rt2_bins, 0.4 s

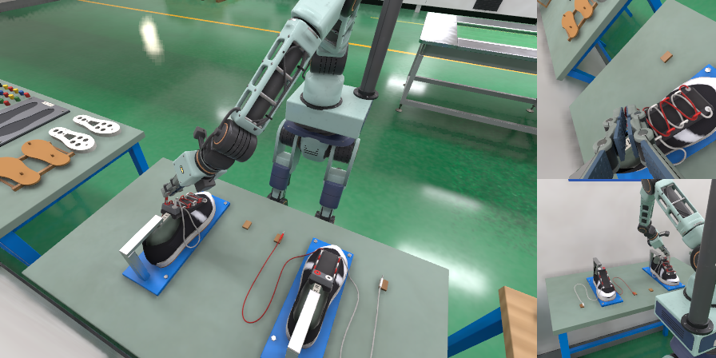R 580 -224 185, 13 -69 -71, -85 29 -43, 4. Base. Camera 892 206 698, -64 -30 -71, -44 90 2

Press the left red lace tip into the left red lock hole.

0 126 128 132 128 128 128 255 128 128 128
